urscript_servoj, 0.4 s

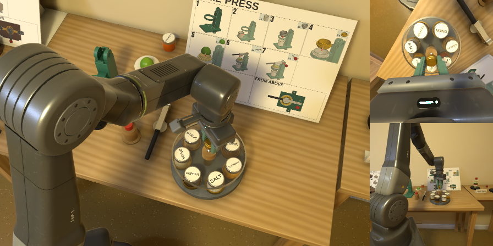R joints -38 31 92 0 57 -157, 462 227 133, 0 0 -100, -26 97 0, 28. Torso joints 481. Base. Camera 296 -161 957, 12 48 -87, 97 -26 0
servoj([-0.6574, 0.5459, 1.5988, -0.0038, 0.9973, -2.7434])
rq_move(189)
set_torso([0.481])
set_base([0.000, 0.000, 0.0000])

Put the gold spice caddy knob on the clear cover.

servoj([-0.6594, 0.5713, 1.6191, -0.0038, 0.9519, -2.7410])
rq_move(215)
set_base([0.000, 0.000, 0.0001])
